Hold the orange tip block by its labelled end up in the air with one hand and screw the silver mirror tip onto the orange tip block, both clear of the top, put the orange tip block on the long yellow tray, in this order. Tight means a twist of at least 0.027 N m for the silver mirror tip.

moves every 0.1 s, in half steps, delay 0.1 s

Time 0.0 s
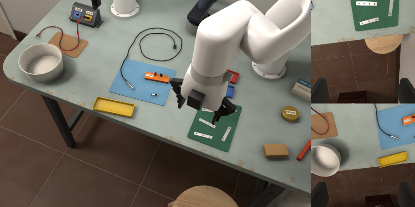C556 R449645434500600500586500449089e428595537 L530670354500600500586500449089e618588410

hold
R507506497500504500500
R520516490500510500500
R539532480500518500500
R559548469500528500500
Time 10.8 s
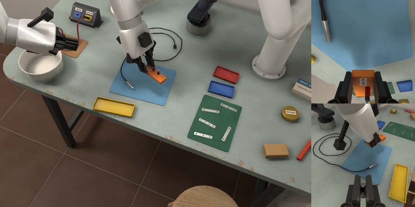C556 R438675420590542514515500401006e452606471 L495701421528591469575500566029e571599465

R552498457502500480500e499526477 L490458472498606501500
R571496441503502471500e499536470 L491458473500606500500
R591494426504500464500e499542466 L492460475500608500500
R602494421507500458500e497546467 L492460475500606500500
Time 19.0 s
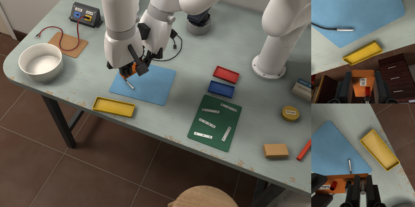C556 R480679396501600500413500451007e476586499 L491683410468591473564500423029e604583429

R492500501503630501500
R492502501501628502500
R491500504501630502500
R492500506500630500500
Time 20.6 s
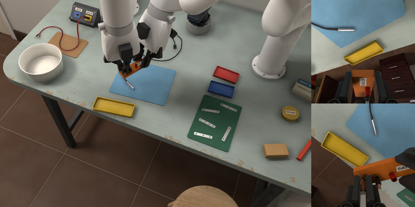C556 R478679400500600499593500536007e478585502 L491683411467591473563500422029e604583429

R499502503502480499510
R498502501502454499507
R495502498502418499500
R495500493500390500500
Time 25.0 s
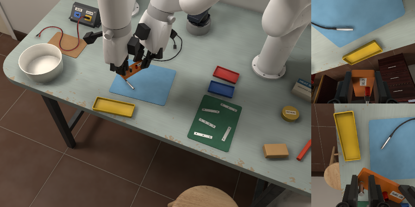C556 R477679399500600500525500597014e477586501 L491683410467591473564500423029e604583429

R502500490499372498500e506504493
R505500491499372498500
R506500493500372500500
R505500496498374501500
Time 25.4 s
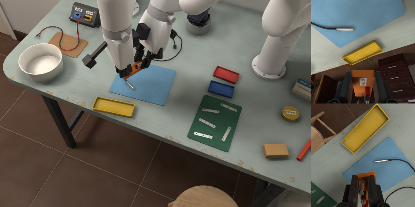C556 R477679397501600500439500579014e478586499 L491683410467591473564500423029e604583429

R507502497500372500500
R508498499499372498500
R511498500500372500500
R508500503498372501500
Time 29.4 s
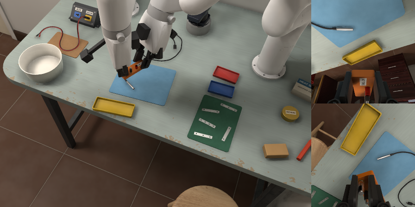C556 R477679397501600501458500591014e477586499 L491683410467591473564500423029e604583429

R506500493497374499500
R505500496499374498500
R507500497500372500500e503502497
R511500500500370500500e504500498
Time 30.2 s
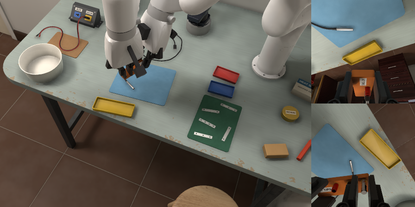C556 R480679396500600500421500439014e476587498 L491683410467591473564500423029e604583429

R499500503500476500500
R496502500500546500500
R497502497500594500500
R494502496500620500500
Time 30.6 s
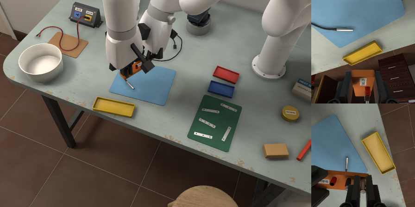C556 R480679396500600500424500435007e476586499 L491683410468591473564500423029e604583429

R493502499500628500500
R491502499500628500500
R492502501502628499500
R493502503503628501500e511500500
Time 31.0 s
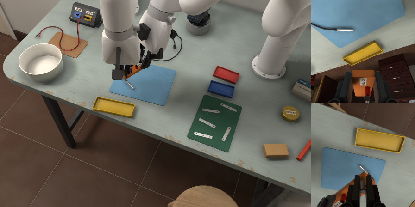C556 R479679396501600500401501517007e476586498 L491683410468591473564500423029e604583429

R493500505501630502500e510500504
R494500507501626502500
R495502509500628500500
R498502510502628499500
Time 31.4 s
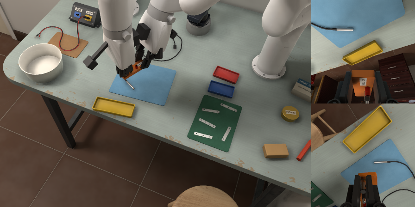C556 R477679397500600500452500588007e478586499 L491683410468591473564500423029e604583429

R498502510502628499500
R499500509502628499500
R502502510501628502500
R504502509503628501500
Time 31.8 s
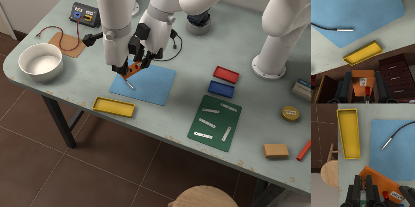C556 R477679398501600500539500592007e477586501 L491683410468591473563500423029e604583429

R506502508502628499500
R504502505502590499510e510500502
R501502502500524500507
R499502498500454500500
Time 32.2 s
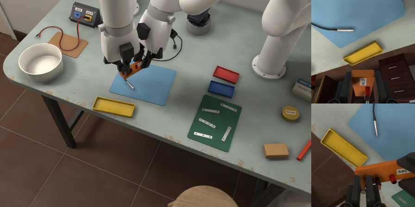C556 R478679400500600500590500543009e478585502 L491683410468591473564500423029e604583429

R497498497500406500500
R500498494500378500500
R494498492500372500500
R498498490500372500500
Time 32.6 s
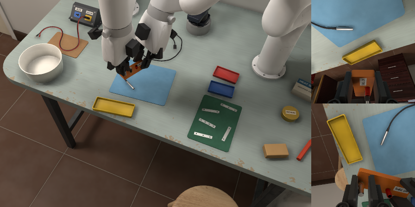C556 R477679399500600500545500589014e478586501 L491683410467591473564500423029e604583429

R499500492500374500500
R501498491499372498500
R503500492499372498500
R505500491500372500500
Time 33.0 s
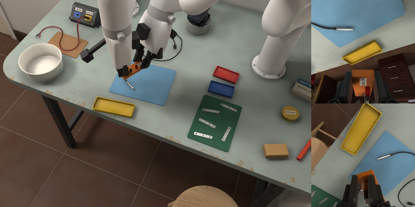C556 R477679397501600500458500591014e477586499 L491683410467591473564500423029e604583429

R506500493498374501500
R507500497500372500500e504502498
R506498498499374498500
R510500498500372500500
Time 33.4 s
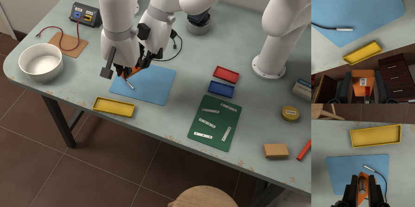C556 R478679396500600500403500524014e477586498 L491683410467591473564500423029e604583429

R509500501498372501500
R510500502500370500500
R507500506499374498500
R503500503499410498486
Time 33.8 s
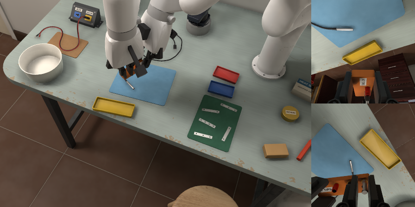C556 R480679396500600500421500439014e476586498 L491683410467591473564500423029e604583429

R499500503500476500500
R496502500501546502500
R495502498500594500500
R495502498500618500500
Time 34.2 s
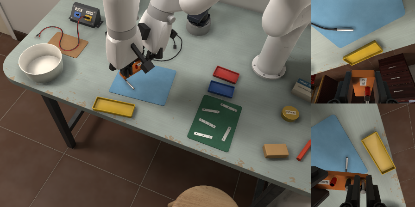C556 R480679396500600500424500435007e475586499 L491683410468591473564500423029e604583429

R493502499502628499500
R492502501502630499500e512502497
R492502501500630500500
R493502505501630502500
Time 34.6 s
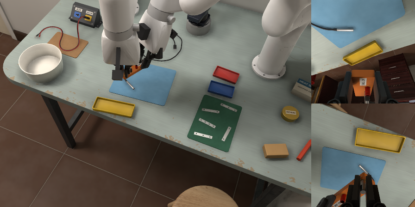C556 R478679396501600500402501517007e476587498 L491683410468591473563500423029e604583429

R494502507503628501500
R495502509502626499500
R497502508500626500500
R498500510500628500500
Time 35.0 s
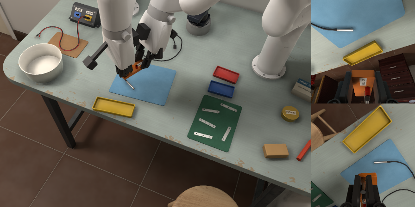C556 R477679397501600500452501588007e477586499 L491683410468591473563500423029e604583429

R500500511502628499500
R502500510502628499500
R504502509502628499500
R506502508502626499500e510500504
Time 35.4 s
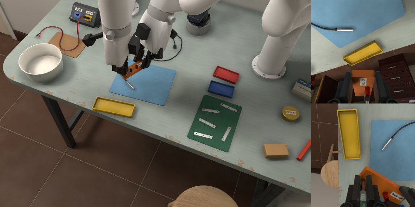C556 R477679398500600499539500592007e477586501 L491683410468591473564500423029e604583429

R506502508502628499500
R507502506502602499500
R503500503502554499500
hold
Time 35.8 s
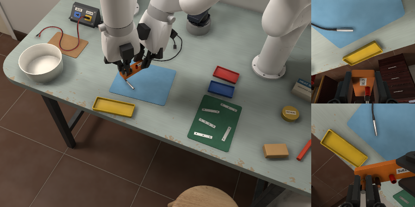C556 R478679399501600500592500538007e478586502 L491683410468591473564500423029e604583429

hold
hold
R500502500500478500510
R497502499500454500507
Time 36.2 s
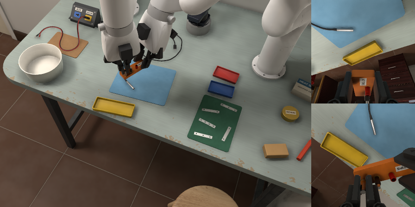C556 R478679399501600500593499537007e479586502 L491683410468591473564500423029e604583429

R495500498500418500500
R496500495500390500500
R496498491498374501500
R496500491498372501500
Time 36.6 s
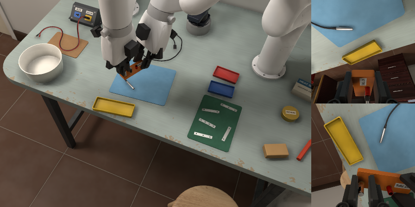C556 R477679399501600500555500583014e478586501 L491683410467591473564500423029e604583429

R497500493500372500500
R501498491500372500500
R502498490499372498500
R503500492499372498500
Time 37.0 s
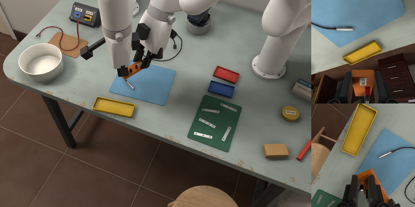C556 R477679397500600500469500595014e477586499 L491683410468591473564500423029e604583429

R504500494500372500500
R509500496498372501500e505502496
R507500497498372501500
R507500497500372500500
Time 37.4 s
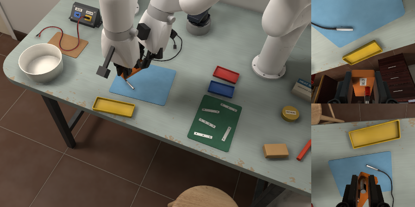C556 R478679396500600500406500535014e477587498 L491683410467591473564500423029e604583429

R509500501500372500500
R509498501500372500500
R506500504499372498500
R506500504499382498486
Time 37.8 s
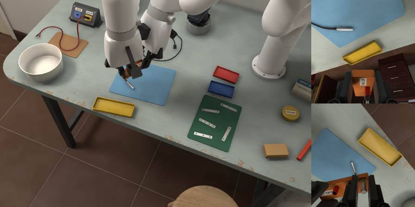C556 R480679396500600500414500448014e476586498 L491683410467591473564500423029e604583429

R502500504500444500500
R496502502501512502500
R495502498500574500500
R494502496500608500500
